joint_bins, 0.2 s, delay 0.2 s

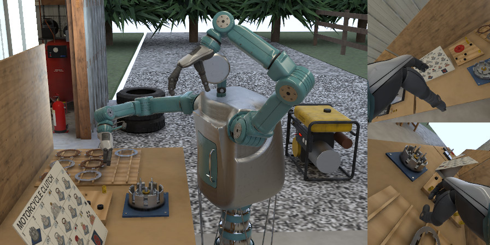R joints 83 50 -73 96 104 -62 -41, 515 -171 90, 3 5 -100, 19 98 5, 10, tips 18 30 106, 18 65 107, 6 43 74. L joints 22 130 42 101 -52 93 -145, 325 306 496, 0 0 -100, -100 0 0, 96, tips 15 12 123, 21 -106 124, 4 -106 125. Torso joints 273. Base. Camera 777 1563 776, -31 -91 -28, -95 33 0

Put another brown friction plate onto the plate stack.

124 128 136 94 139 109 90 26 128 128 128 128 128 128 128 128 128 128 128 128 128 128 128 128 255 128 128 128 128 128 128 128 128 128 128 128 128 128
